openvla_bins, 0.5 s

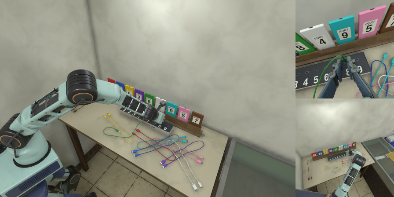R 86 129 1085, 32 24 92, 85 35 -38, 15. Base. Camera 865, 3 -78 -62

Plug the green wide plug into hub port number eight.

128 138 137 128 128 128 0 128 128 128
